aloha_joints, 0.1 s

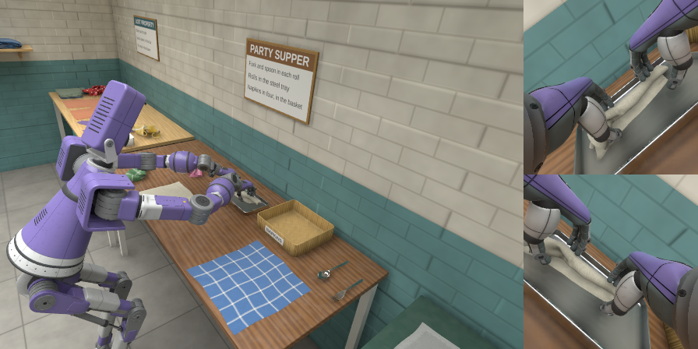R joints 104 19 -75 60 40 -43 41, 756 -50 38, 26 8 -96, 94 21 27, 43, tips 15 18 124, 21 76 125, 4 75 125, -12 76 121. L joints 100 21 -68 63 38 -45 36, 753 71 39, 26 -8 -96, -94 21 -27, 47, tips 15 -16 124, 21 -77 125, 4 -77 125, -12 -78 121. Torso joints 341. Base. Camera -117 -1212 937, 57 68 -46, 79 -61 7
[1.741, 0.361, -1.179, 1.100, 0.664, -0.792, 0.634, 0.48, 0.015, -0.016, 0.124, 0.021, -0.077, 0.125, 0.004, -0.077, 0.125, -0.012, -0.078, 0.121, 1.813, 0.323, -1.318, 1.049, 0.701, -0.748, 0.721, 0.44, 0.015, 0.018, 0.124, 0.021, 0.076, 0.125, 0.004, 0.075, 0.125, -0.012, 0.076, 0.121, 0.341, 0.000, 0.000, 0.000]

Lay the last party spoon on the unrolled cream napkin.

[1.747, 0.404, -1.165, 1.208, 0.657, -0.862, 0.666, 0.48, 0.015, -0.016, 0.125, 0.021, -0.078, 0.125, 0.004, -0.077, 0.125, -0.012, -0.078, 0.121, 1.825, 0.369, -1.305, 1.158, 0.690, -0.816, 0.754, 0.45, 0.015, 0.018, 0.124, 0.021, 0.076, 0.126, 0.004, 0.076, 0.125, -0.012, 0.076, 0.121, 0.341, 0.000, 0.000, 0.000]
